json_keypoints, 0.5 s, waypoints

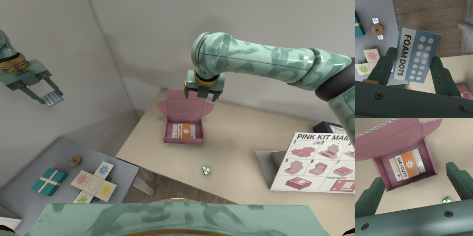R 471 -88 327, 37 -6 -93, -18 -98 0, 94. L 471 503 325, 1 -1 -100, 78 -62 1, 53. Base. Head 0 52. Camera 119 1 637, 62 0 -79, 1 -100 0
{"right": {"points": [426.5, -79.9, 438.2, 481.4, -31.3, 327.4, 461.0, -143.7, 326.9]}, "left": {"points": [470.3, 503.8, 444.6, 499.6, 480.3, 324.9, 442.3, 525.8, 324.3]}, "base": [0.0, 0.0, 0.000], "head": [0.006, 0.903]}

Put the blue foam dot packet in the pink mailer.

{"right": {"points": [365.8, -104.5, 346.6, 394.4, -58.1, 228.9, 393.2, -156.3, 230.9]}, "left": {"points": [475.0, 384.0, 396.3, 496.7, 357.9, 276.4, 454.1, 409.6, 276.2]}, "base": [0.0, -0.1, 0.000]}
